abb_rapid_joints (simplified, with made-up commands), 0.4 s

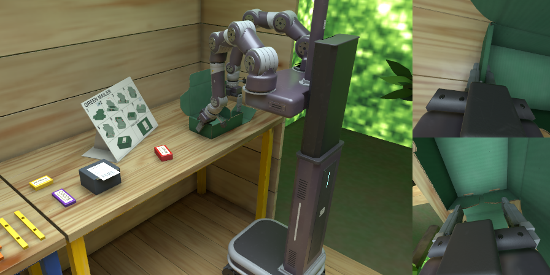R joints -7 54 25 86 0 16 -83, 452 -143 86, -1 0 -100, 100 -1 -1, 90. L joints -17 58 42 86 14 -40 3, 460 104 35, 56 -1 -83, -1 -100 0, 13. Torso joints 848. Base. Camera -703 1339 826, 60 -66 -45, -74 -67 1
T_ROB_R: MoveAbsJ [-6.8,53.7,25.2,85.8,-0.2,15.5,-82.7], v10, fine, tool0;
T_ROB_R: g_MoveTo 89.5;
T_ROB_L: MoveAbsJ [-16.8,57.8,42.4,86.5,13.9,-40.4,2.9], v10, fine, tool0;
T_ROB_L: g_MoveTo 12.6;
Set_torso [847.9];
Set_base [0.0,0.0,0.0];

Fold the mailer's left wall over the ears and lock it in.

T_ROB_R: MoveAbsJ [-6.8,54.8,25.1,84.8,-0.4,15.7,-82.4], v20, fine, tool0;
T_ROB_R: g_MoveTo 89.8;
T_ROB_L: MoveAbsJ [-16.2,60.1,42.0,84.3,13.3,-40.1,2.9], v30, fine, tool0;
T_ROB_L: g_MoveTo 11.3;
